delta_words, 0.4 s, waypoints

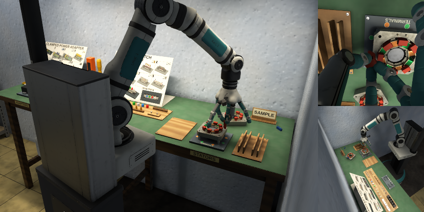R 291 520 1040, 1 100 -1, -20 1 98, 8, tips 0 -12 146, 89 -29 145, 7 10 145, -7 10 145, -92 -30 144. Base. Camera 644, 0 40 92, 100 0 0

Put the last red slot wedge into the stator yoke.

R left 72 down 1 away 61 ccw 44 close 8t500519487i500500500m493485490r508485489l502501501 B500500500
